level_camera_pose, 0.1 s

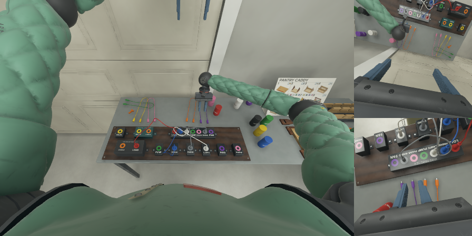R 176 663 542, -1 89 -45, -100 -1 1, 27. L 68 182 700, 0 100 0, -100 0 0, 110. Base. Head 0 54. Camera 816, 0 82 58, 100 0 0
R544666385499589455400499501027 L517546425500600500400500500110 B500500500 E500500

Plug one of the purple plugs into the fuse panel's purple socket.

R546674392499582442400500501027 L517545425
